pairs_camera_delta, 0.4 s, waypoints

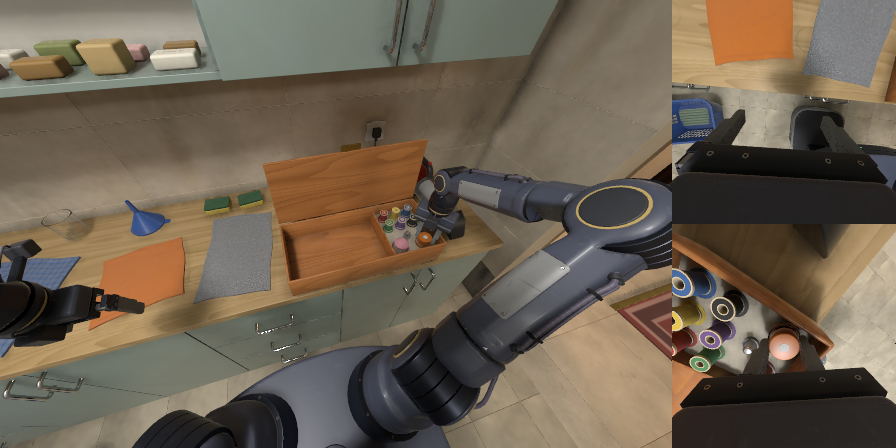R 295 40 734, 0 66 75, 81 44 -39, 42. L -444 176 425, -7 46 89, 96 -22 19, 110. Base. Head -16 49. Camera 657, 0 -66 -75

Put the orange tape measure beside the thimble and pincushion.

R: position x=+0 y=+6 z=+7 grip=-4 | L: position x=+0 y=+0 z=+0 | base forward=+0 left=+0 turn_left=+0.0
